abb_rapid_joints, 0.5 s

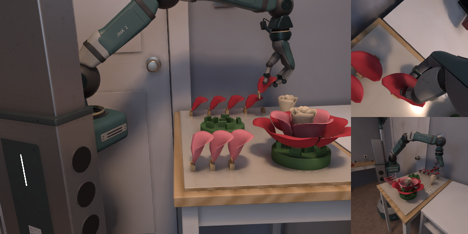R joints 51 42 62 73 13, 451 -441 137, -25 51 -83, 38 -73 -56, 0, tips 15 39 124, 21 51 125, 4 52 124. Torso joints 477. Base. Camera -610 -664 329, 85 46 -27, 46 -88 -5
MoveAbsJ [50.5,42.0,62.3,72.9,12.6], vmax, fine, tool0;
g_MoveTo 0.0;
Set_thumb [14.9,38.8,123.7];
Set_index [20.7,50.8,124.7];
Set_middle [4.1,51.8,124.1];
Set_torso [476.7];
Set_base [0.0,0.0,0.0];

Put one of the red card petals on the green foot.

MoveAbsJ [58.5,29.3,84.7,65.5,4.7], vmax, fine, tool0;
Set_thumb [15.9,46.8,121.5];
Set_index [20.4,46.5,123.0];
Set_middle [4.2,50.0,123.4];
